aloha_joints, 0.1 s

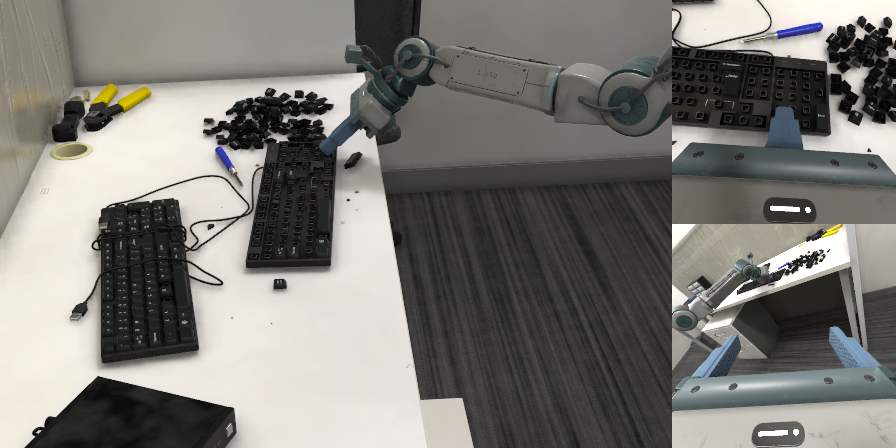R joints 2 50 100 -65 60 -44, 546 -344 953, 43 85 -30, 76 -52 -39, 110. L joints 39 3 53 -27 -54 -138, 831 351 784, 61 41 -68, 56 -83 0, 0. Torso joints 736. Camera -179 1708 1519, 53 -71 -46, -82 -58 -4
[0.687, 0.044, 0.923, -0.470, -0.941, -2.414, 0.00, 0.037, 0.873, 1.754, -1.137, 1.052, -0.774, 1.00, 0.736]

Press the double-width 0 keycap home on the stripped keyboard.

[0.694, 0.046, 0.881, -0.465, -0.932, -2.411, 0.00, 0.045, 0.867, 1.750, -1.147, 1.059, -0.766, 1.00, 0.735]
